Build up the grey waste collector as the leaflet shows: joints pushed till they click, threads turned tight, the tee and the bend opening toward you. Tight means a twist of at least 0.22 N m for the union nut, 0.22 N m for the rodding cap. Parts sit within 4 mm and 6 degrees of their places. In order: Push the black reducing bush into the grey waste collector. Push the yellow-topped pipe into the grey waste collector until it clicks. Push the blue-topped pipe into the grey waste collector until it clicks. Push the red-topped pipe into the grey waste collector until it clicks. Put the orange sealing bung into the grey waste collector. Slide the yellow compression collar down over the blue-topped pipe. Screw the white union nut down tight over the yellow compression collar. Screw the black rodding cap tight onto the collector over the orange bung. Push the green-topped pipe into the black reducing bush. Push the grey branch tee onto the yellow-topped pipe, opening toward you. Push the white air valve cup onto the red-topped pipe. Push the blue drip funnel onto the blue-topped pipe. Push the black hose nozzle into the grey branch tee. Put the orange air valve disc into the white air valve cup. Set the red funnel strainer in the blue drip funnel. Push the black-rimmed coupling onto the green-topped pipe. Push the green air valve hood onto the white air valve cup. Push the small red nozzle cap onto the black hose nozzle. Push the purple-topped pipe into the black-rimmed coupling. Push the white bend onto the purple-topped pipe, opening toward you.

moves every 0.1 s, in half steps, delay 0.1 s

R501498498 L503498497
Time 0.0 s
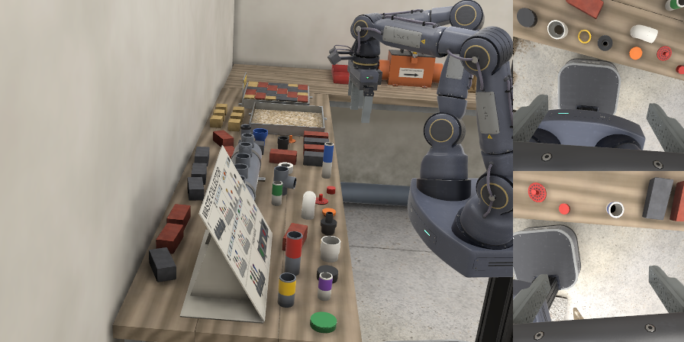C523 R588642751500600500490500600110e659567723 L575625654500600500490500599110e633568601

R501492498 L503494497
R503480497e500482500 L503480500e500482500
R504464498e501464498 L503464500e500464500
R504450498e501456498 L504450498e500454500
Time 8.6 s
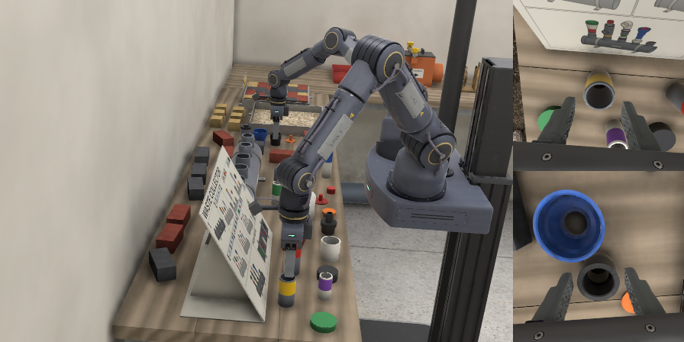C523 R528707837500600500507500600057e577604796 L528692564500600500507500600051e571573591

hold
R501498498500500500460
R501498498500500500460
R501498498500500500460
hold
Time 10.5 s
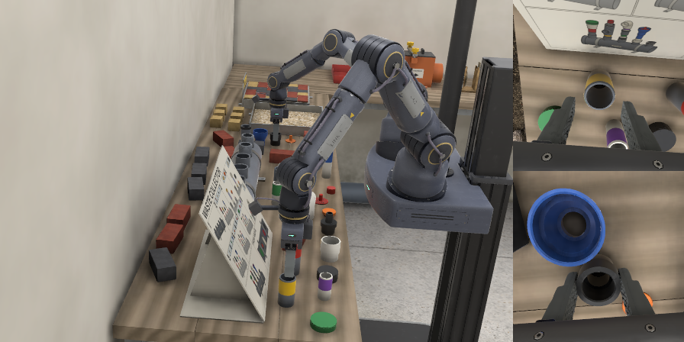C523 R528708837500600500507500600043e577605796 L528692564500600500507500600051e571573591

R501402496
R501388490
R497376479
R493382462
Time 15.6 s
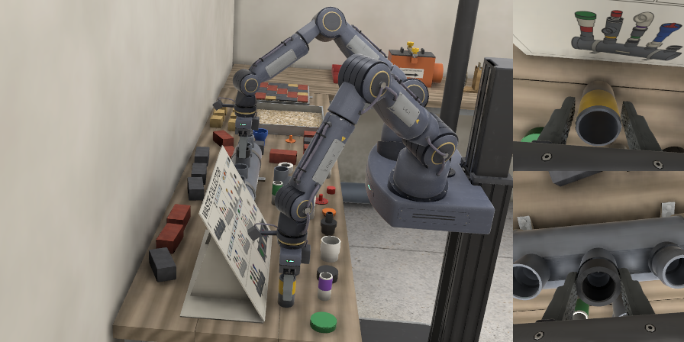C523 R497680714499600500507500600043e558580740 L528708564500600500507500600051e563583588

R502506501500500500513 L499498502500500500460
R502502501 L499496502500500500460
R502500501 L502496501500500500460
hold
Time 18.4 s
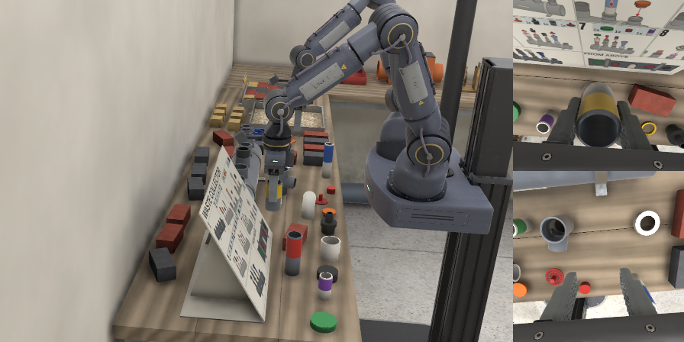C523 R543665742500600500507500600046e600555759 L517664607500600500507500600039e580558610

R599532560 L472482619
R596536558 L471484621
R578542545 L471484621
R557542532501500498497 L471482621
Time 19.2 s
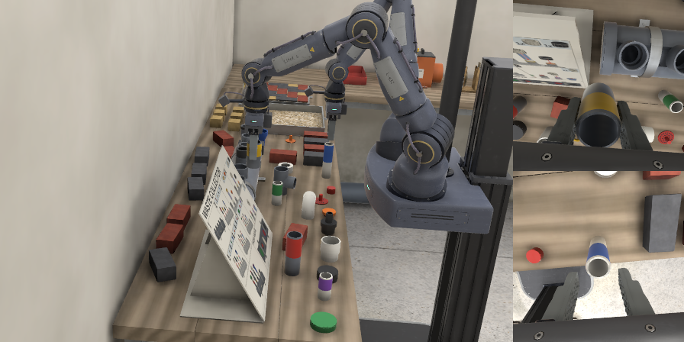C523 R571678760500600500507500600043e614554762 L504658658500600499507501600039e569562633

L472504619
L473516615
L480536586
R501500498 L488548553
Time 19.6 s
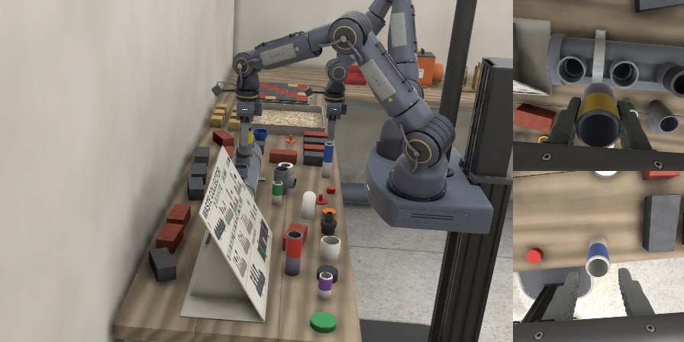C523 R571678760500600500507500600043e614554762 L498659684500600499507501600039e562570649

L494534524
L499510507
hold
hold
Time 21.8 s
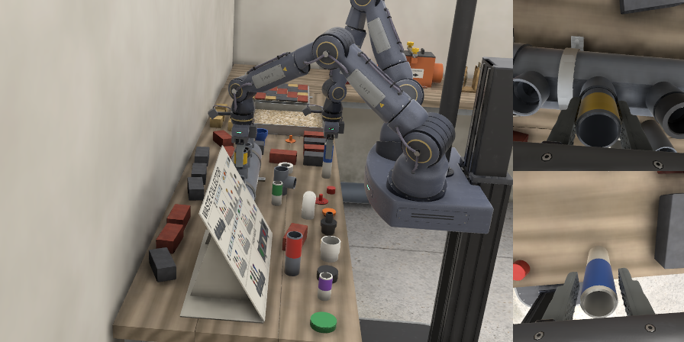C523 R571695760500600500507500600043e591561764 L496679691500600500507500600039e554581656

L501542498
L501544498
L503538497
L503518497
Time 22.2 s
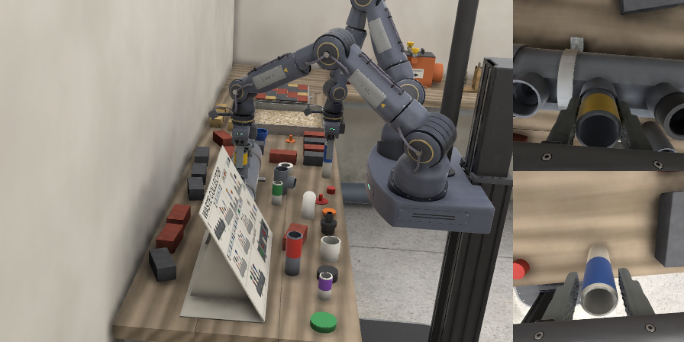C523 R571695760500600500507500600043e590561764 L496679691499600500507500600040e554582657

R498498499500500500460 L503498497500498497513
R500498497500500500460 L503494497
R501496498500500500460
hold
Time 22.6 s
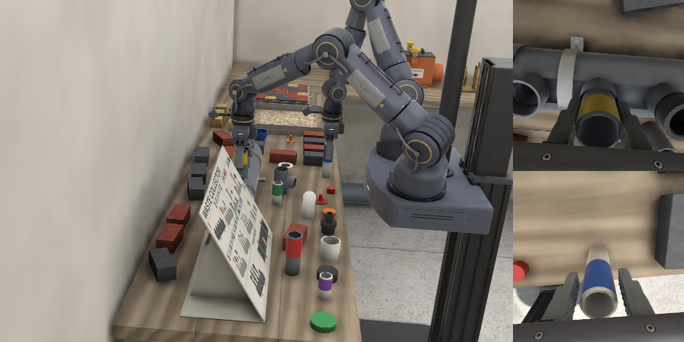C523 R571695760500600500507500600043e591561764 L496679691499600500507500600039e554581656

R504498498 L504496498
R504500498500500500468 L504498498500500500500
L503498500
R501500498
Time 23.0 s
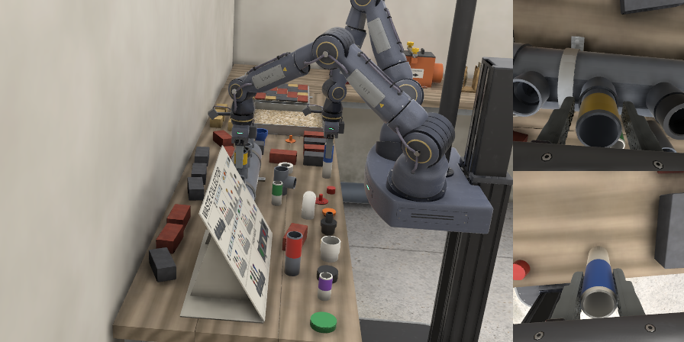C523 R571695760500600500507500600031e591561764 L496679691500600500507500600052e554581656

hold
hold
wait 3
R501472498 L501472498
R500440497 L503444497
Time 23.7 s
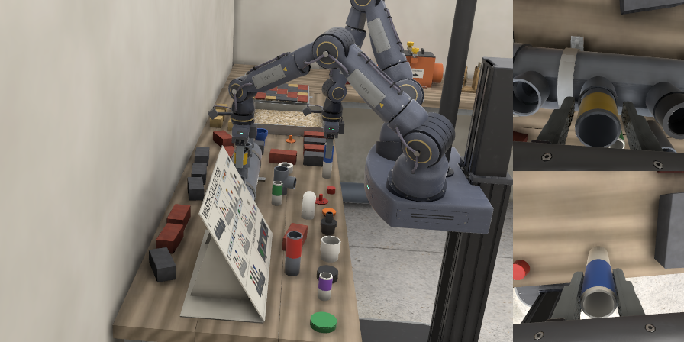C523 R571695760501600500507500600031e591561764 L496679691500600500507500600052e554581656

R497408495 L506424490
R491392489 L511424475500502500500
R476388479 L522444445
R455394466 L534468413500502500500
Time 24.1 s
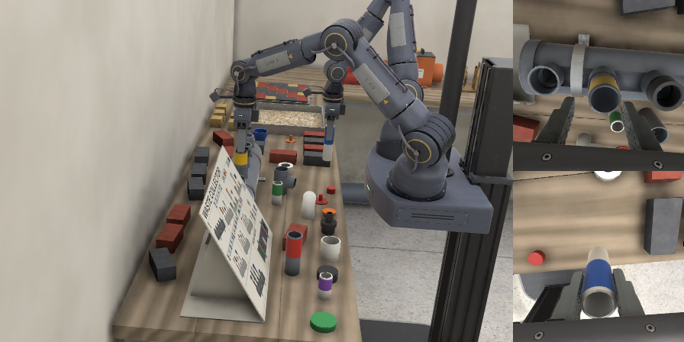C523 R569675759500600500507500600031e612554763 L497664688500600500508500600052e559574653

R432416453 L541494393500504500500
R413436447 L545510388
R398450453 L547520387500504500500
R393460459 L545526388500506500500
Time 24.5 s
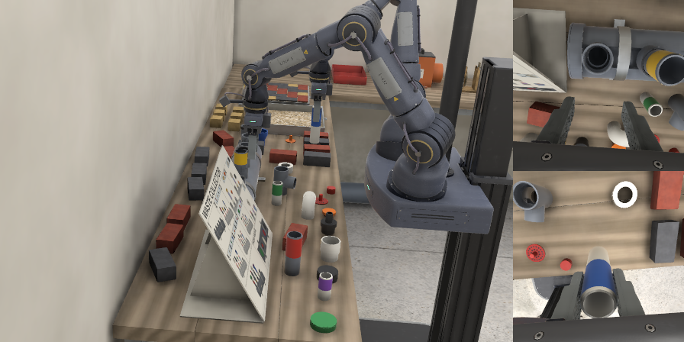C523 R554658749501600500507500600031e617553761 L506663666499600500510500600052e566565639

R390468464500500503500 L545528391498506499500
R386470469 L547530389498506499500
R386472475 L544530392500504500500
R386476475 L544530392500504500500
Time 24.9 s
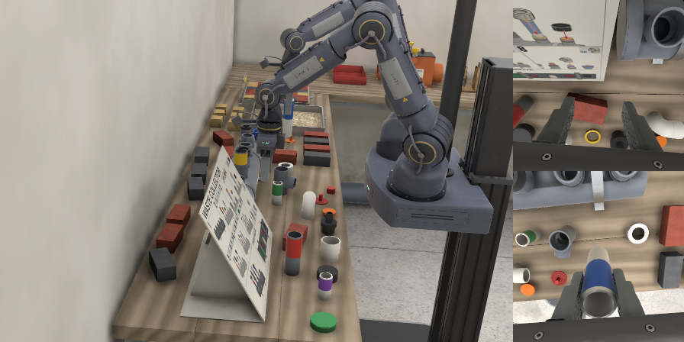C523 R530652742500600500507500600031e599556759 L515669643500600500514500599052e572560626

R384480475 L547530389500504500500
R388488476e408546480 L545530391500506500500
R407504482 L545530391
R434520490 L544528395498504499500
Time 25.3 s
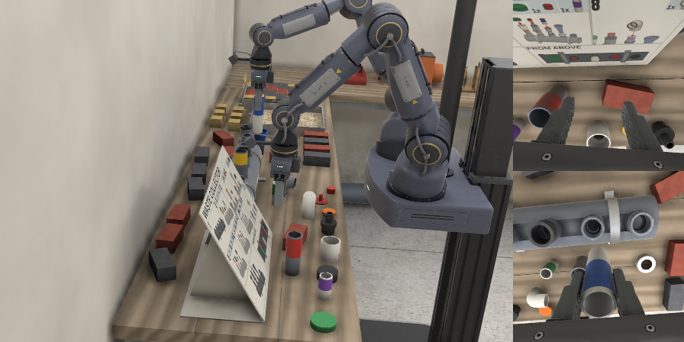C523 R505648737500600500507500600031e580563754 L525676619499600501518499598052e577559614

R466516494 L542524404
R490504499 L535520421
L524514449500502500500
L516508469
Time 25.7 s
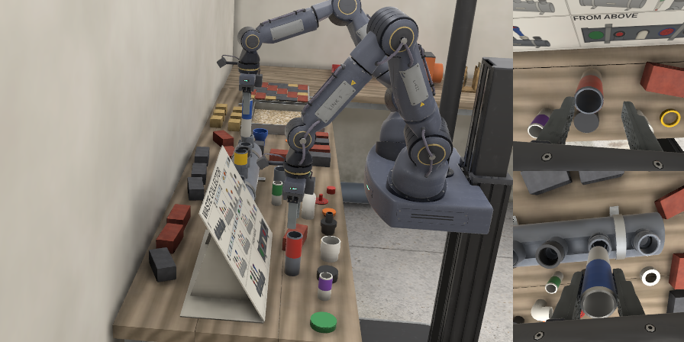C523 R499651735500600500507500600031e572568752 L532681601500600500519500598052e580560605

L506504487
hold
hold
hold
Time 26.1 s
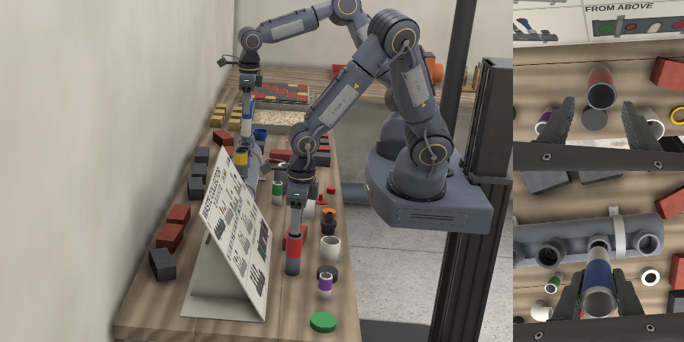C523 R499651736500600500507500600031e572568752 L533682598500600501520499598052e580561603

hold
L502498501
L502498504
R503498503
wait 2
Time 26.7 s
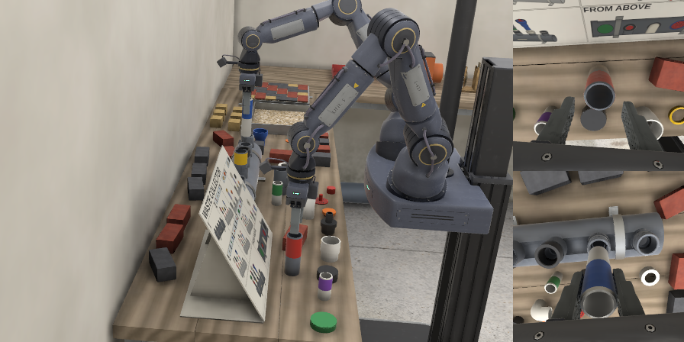C523 R499651736500600500507500600031e572568752 L533682598500600500520500598052e580561604

hold
R503514500 L500520503
R503530500 L499542504
R502536501 L499556504
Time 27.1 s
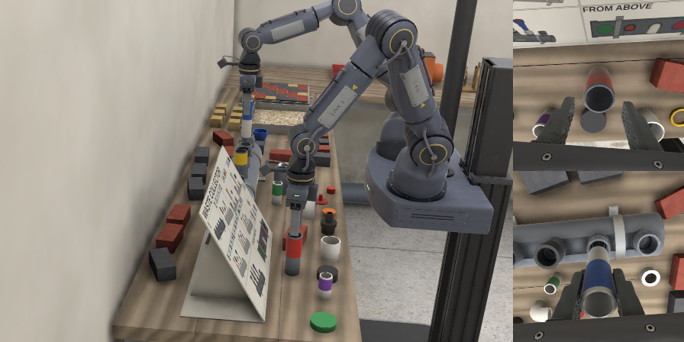C523 R499653736500600500507500600031e572568752 L533685599500600500520500598052e579561604

R500530500 L500554503
R502526501 L503550500
R503526500 L503542500
R502526501 L503524500
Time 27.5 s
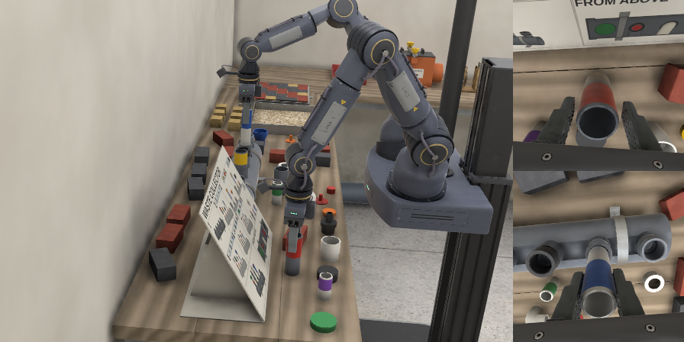C523 R499660736500600500507500600031e570570752 L533697599500600501520499598052e569567603

R503528500
R503524500
R502520501
R502522501
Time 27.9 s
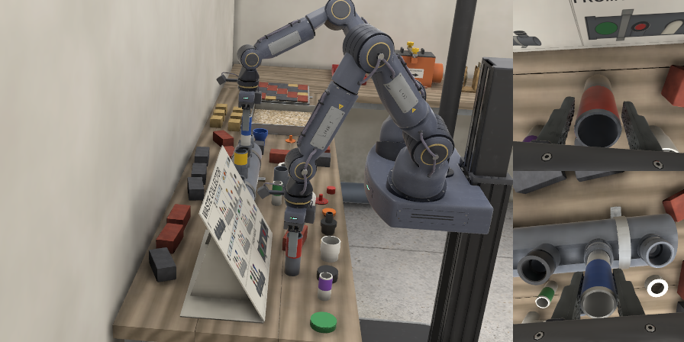C523 R499666736500600501507499600031e568572752 L533699599500600501520499598052e567569603

R502528501
R502538501 L499500502
R502546501
R503546500
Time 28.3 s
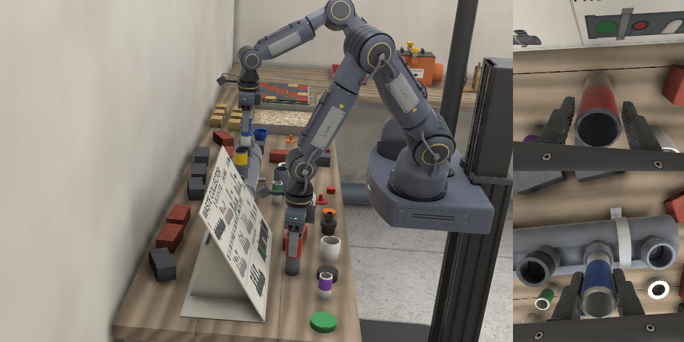C523 R498666736499600500507500600032e567573753 L533699599500600501520499598052e567569603

R506538500
R506512500
R506494500500498497513 L500498500500500500460
R506490500 L502496501500500500460
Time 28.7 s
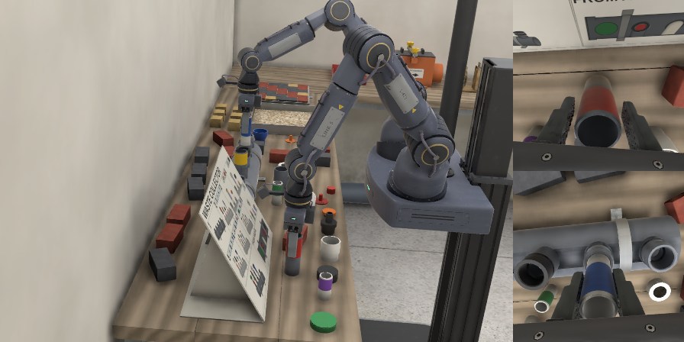C523 R498668736498600500507500600031e567573753 L533699599500600501520499598052e567570603

R506488500 L503496500499500502460
hold
R503496500501500498500 L503498500500500500460
L503500500500500500490
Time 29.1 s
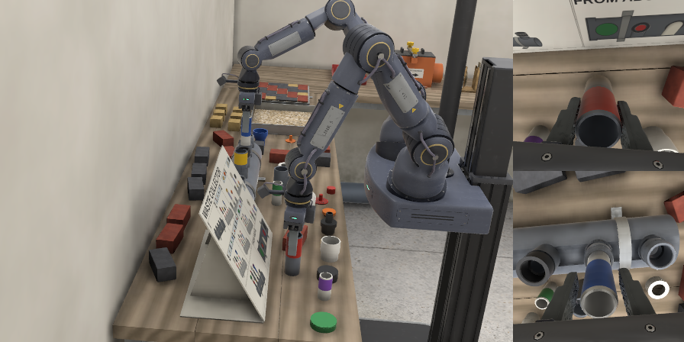C523 R499666736499600500507500600044e568572753 L533699599500600500520500598039e567569603

L502500501500500500490
L502498501500500500490
hold
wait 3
R503470500 L503472500
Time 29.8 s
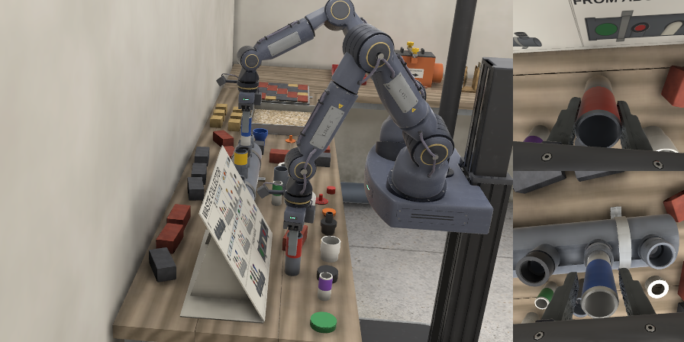C523 R499666736500600501507499600044e567572752 L533699599500600500520500598039e567569603

R503440500500498500500 L502442501
R508414497500490500500 L502412507
R516410490500478500500 L503398518500502500500
R538430472500462500500 L501394538500504500500
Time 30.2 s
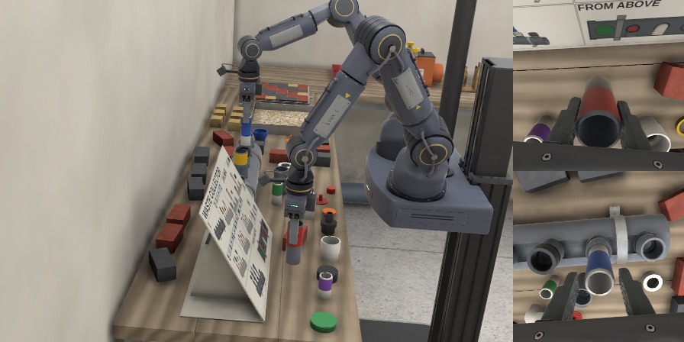C523 R499656736500600501504499600044e571569752 L533688600500600500520500598039e575563604

R561462452500448500503 L499400558500504500500
R574502443500438500500 L498418578500504500500
R577528440500430500500 L495436594500504500500
R573542444500428497500 L485450602501504498500
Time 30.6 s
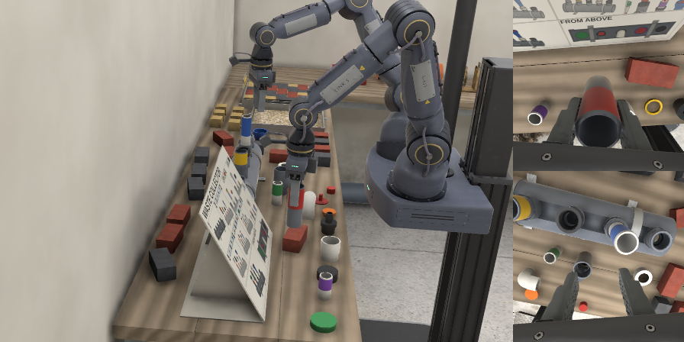C523 R510647727499600500469499595044e580563753 L532668611499600500523500597039e590555607

R568546448500426497500 L473456607501506498500
R564546452500426500500 L460460603500506500500e470500543
R562546454500426500500 L447460600500506500500
R560546457500428500500e488508505 L438462592502504501500
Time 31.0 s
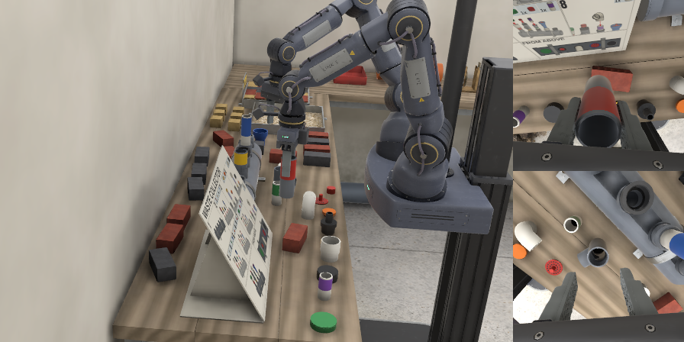C523 R525657715500600501424499565047e583561753 L526658633500600500526500596039e588554614

R558548455498426499503 L430466588502504501500
R557548457498426499500 L426470584502506501500
R558546455500426500505 L424476580
R559546454500428500500 L423488579500504500500
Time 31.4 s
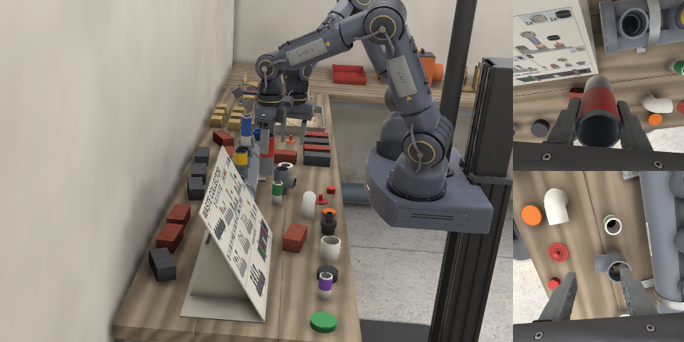C523 R537667706500600500401500516051e580563754 L512651652500600500530500595039e577557624

R562550451500426500500 L424506577
R562554451500426500500 L444530557500504503500
R563558449500428500500 L469546532
R570564445500428500500 L488532511
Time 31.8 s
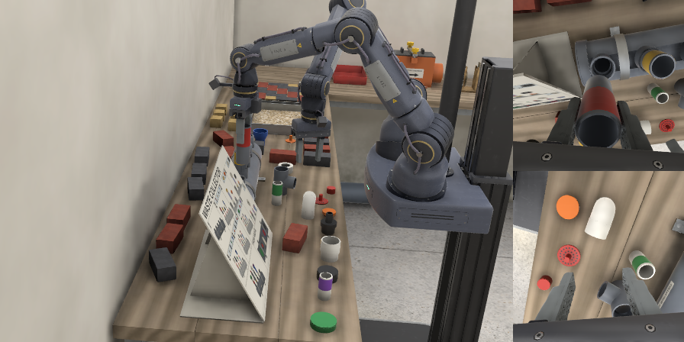C523 R549678696500600500408500462052e573566749 L496652667501600500532500595039e564566636

R573572444500430500503
R559572454500444500500 L501500498
R543564466500460500500
R526538483500478500500
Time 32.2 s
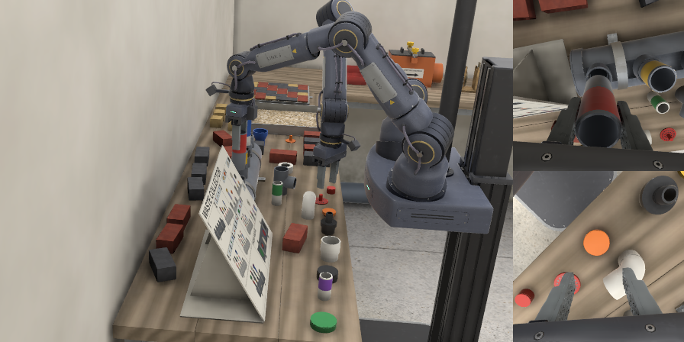C523 R563693685500600500437500423056e562573734 L495657669499600500533500595039e561568638

R510512495
hold
hold
hold
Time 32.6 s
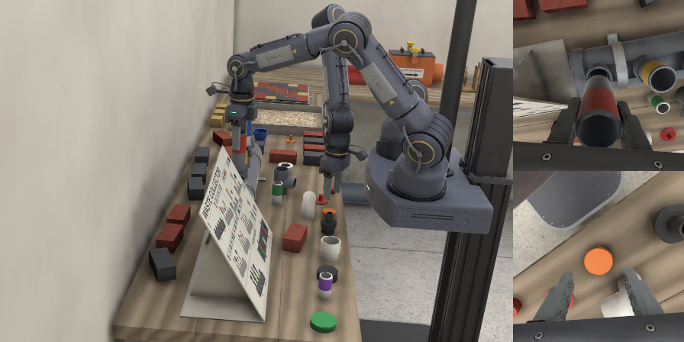C523 R566698683500600501445500417055e560576729 L495657669499600500533500595039e561568638

hold
hold
hold
R500500500
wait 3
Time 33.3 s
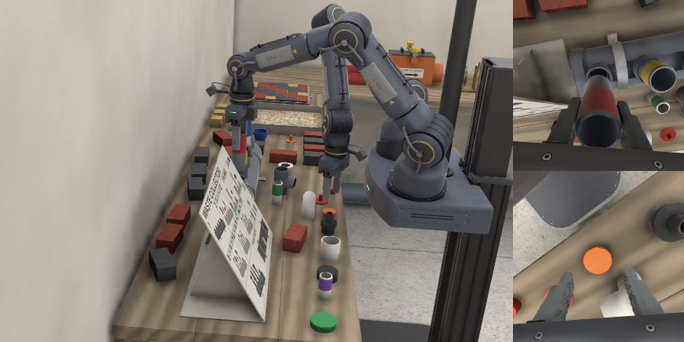C523 R566698683500600500444500417055e560576729 L495657669499600500532500595039e561568638

R502518501 L502516501
R502538501 L499532502
R503550503 L500538500
R503552503 L500530500
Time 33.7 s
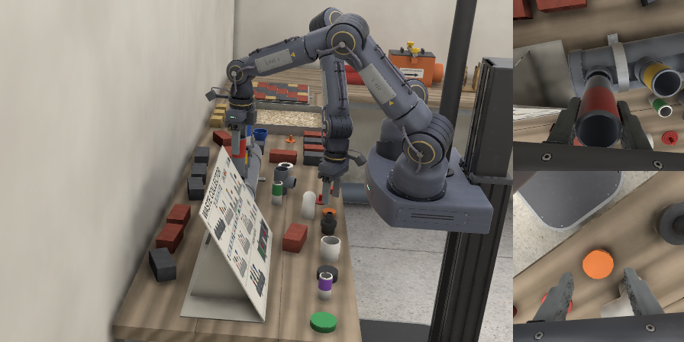C523 R566703683500600501444500417055e558579726 L494661669499600500532500595039e560570638

R503548503e476538476 L503528500500500500500
R502542501e479536481 L502528501
R500526500e489520488 L503526500
Re497506495 L503522500
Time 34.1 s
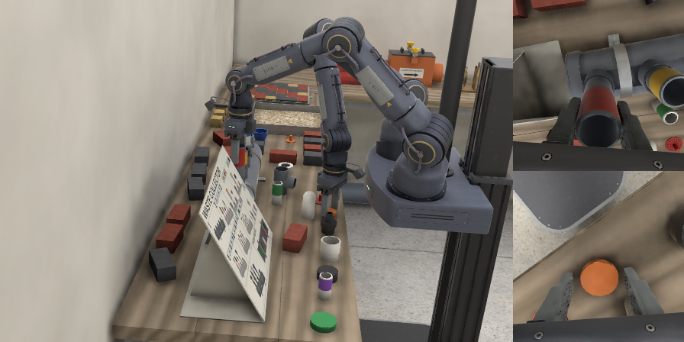C523 R566713684500600500444500417055e553586721 L494668669500600500533500595039e558572639

R502498501500500500500 L503522500
L502526501
L502536501
R500500500 L501540498
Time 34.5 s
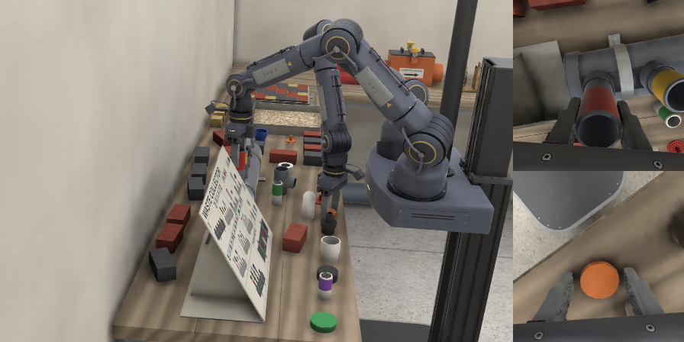C523 R566713684500600500444500417055e553587720 L494670669499600500532500595039e557573640

L501542498
L503538500
L504518498
R500498500500500500460 L504500498500502497513
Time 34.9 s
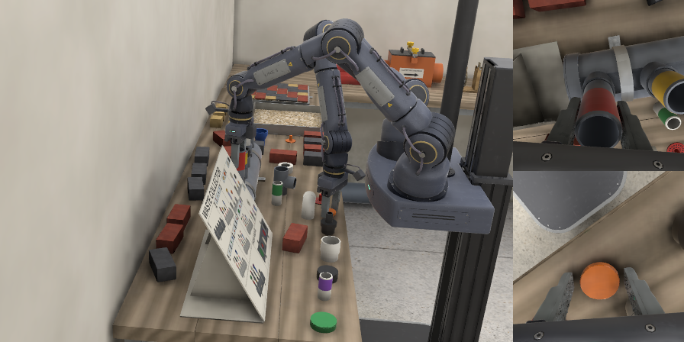C523 R566713684500600500444500417055e553587720 L494670669498600501532500595039e556573640

R500498500500500500460 L504494498
R503498500500500500460
L503494500
R503498500500500500460
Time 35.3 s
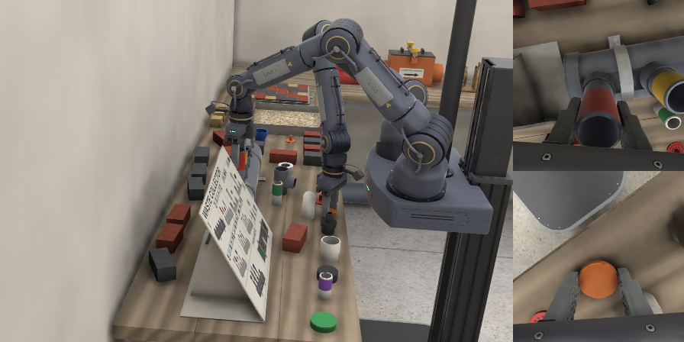C523 R566713684500600500444500417041e553587720 L494670669499600501532500595043e557573639

R502498501500500500490
R502500501500500500490
R503500500500500500490
hold
hold
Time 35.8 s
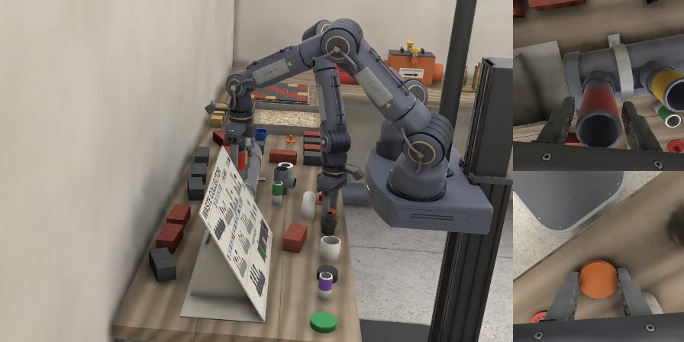C523 R566713684500600500444500417041e553587720 L494670669500600501533500595052e557573639

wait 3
R502468501 L503472500
R500434503500502500500 L503444500
R496404507499512502500 L508424499498494499500
R487390518500522500500 L520424496498488496500
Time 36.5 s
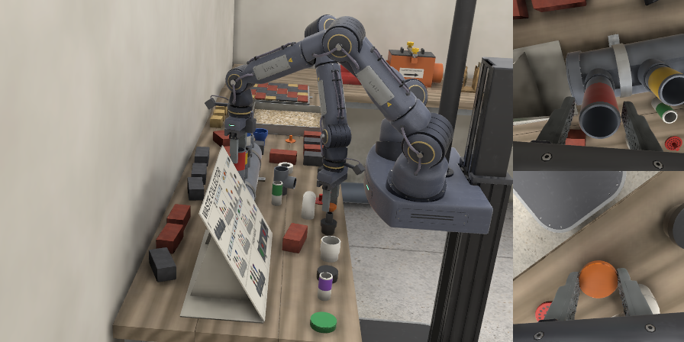C523 R565706684500600500444500417041e556582724 L494664669499600501533500595052e559571638

R471384536500530500500 L547442486497478492500
R457396552500536500500 L576474474498468487500
R442414569500542500500 L599502467499458483500
R430430582501544498500 L611522465499448480500
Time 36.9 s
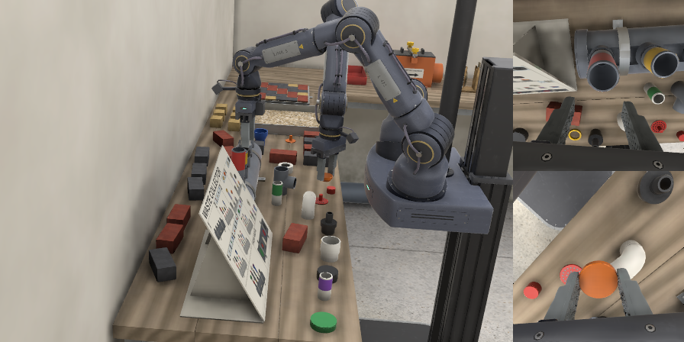C523 R560684691499600500428500431041e569568744 L503653666505600499518500598052e566564636

R424450590500546500500 L610536466501442477500
R420464594500550500500 L606542468503438476500
R418474596502552501500 L600546468506436476500
R417480597502550501500 L597548468509436478500
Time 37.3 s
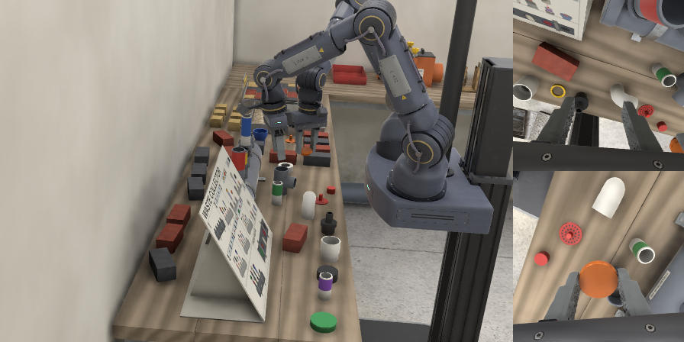C523 R544672709500600500409500459041e580564758 L526659659520598506476499597052e575558629

R417482597502550501500 L593552467511436478500
R416482599500550500500 L590556465514436478503
R417484597500546500500 L580564461516438482500
R416486599502544501500 L572570457518440486500
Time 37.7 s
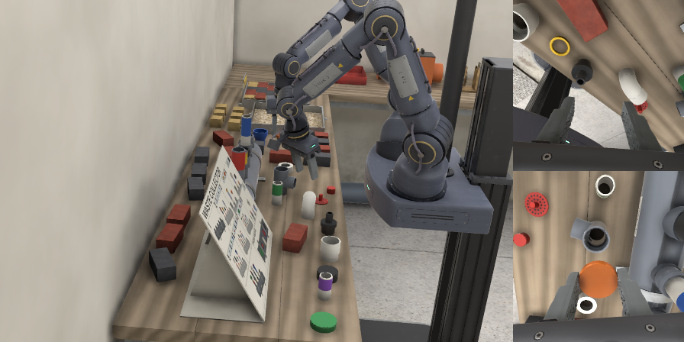C523 R526668729500600500400500495041e581566764 L545671652528593525435500576052e578557621

R417492597502540501500 L560578457516446488500
R420498594502534501500 L551584457515452489500
R433510579502526501500 L535578469511464494500
R449520561502520501500 L524566479508474497500
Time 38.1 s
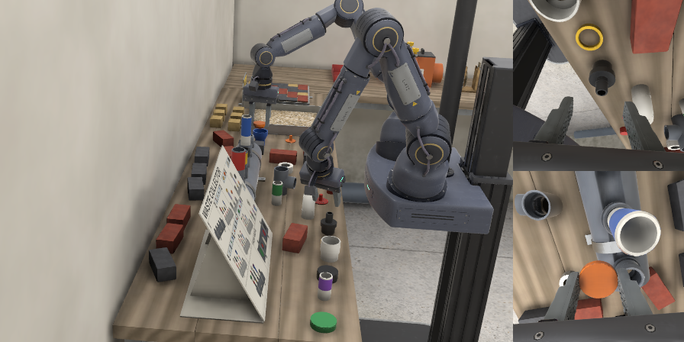C523 R508666750500600500403500524041e576573768 L558687643522586546410500544055e572563610

R475516531 L511538491
R494506510 L505514497502496501500
hold
R503498500
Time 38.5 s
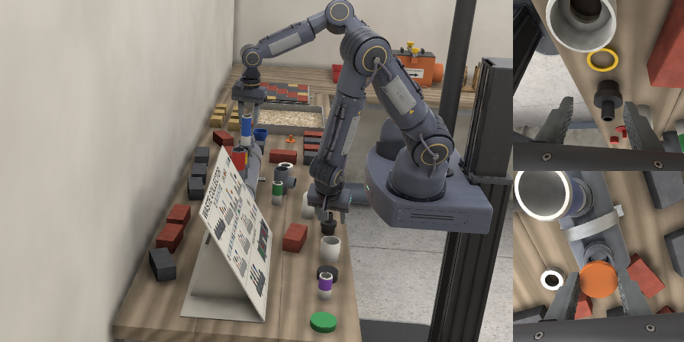C523 R500669758500600500405500532041e571577769 L561696641518583552405500532055e566571602

hold
hold
L498498499
hold
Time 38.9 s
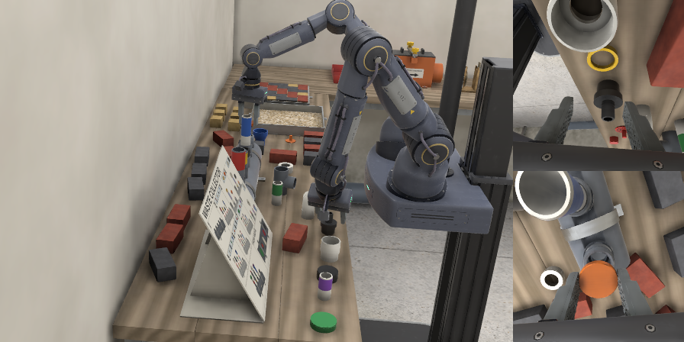C523 R500669758500600501405500532041e571577769 L561696641517584552405500532055e566571602

hold
hold
R501514498 L502522501
R502528501 L502544501
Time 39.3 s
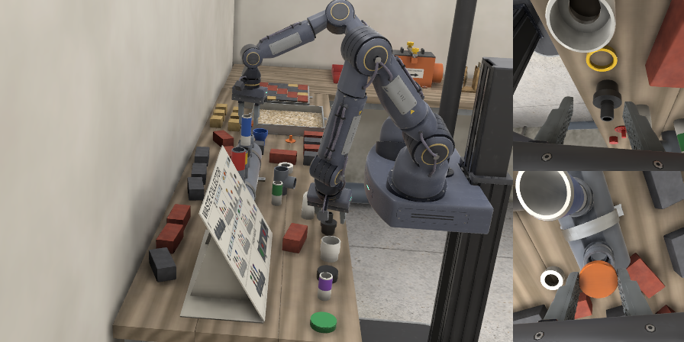C523 R500669758500600501405500532041e571577769 L561696641517584552405500532055e566571602

R502530501 L502556501
R502524501 L502558501
R503520500 L502554501
R503516500e493514508 L502546501
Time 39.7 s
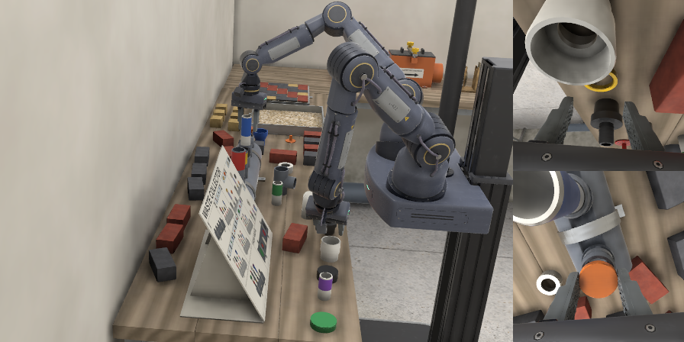C523 R500675758500600500405500532041e569580769 L561707641518584552405500532055e558581598

R503514500 L501530498
R503514500
R503514500
R503516500
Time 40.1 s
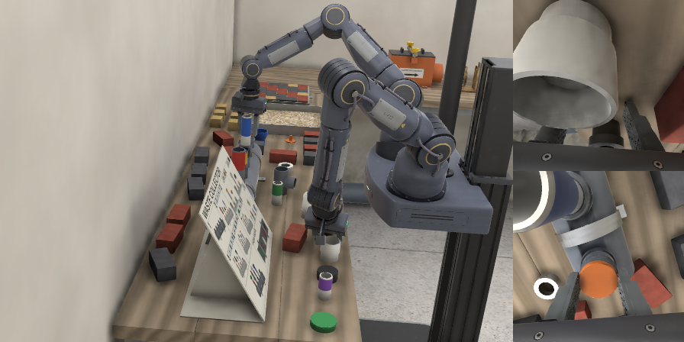C523 R500679758500600500405500532041e568582770 L561714641518583552405500532055e554588595

R502520501
R502524501
hold
R503522500
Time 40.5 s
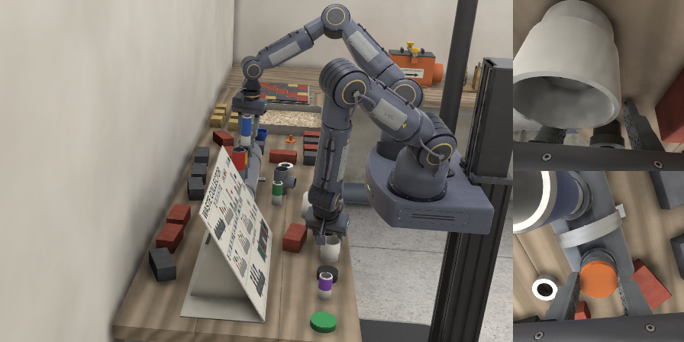C523 R500679758499600501405498532041e568582770 L561714641517584552405499532055e554588595

R503512500
R503502500
R503498500
hold
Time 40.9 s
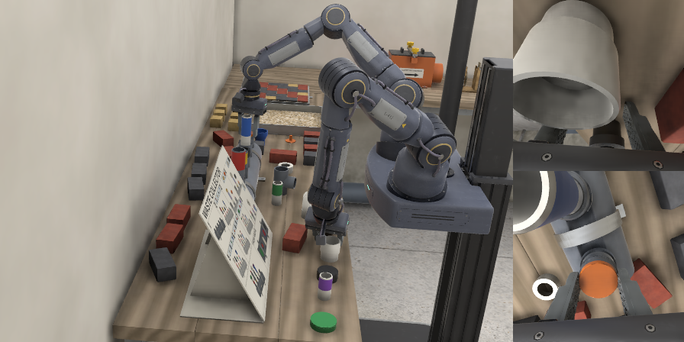C523 R500679758499600501405499532041e568582770 L561714641518583552405500532056e554588596

hold
R503498500500500500514 L502500501500500500460
L502500501500500500460
L502498501500500500460
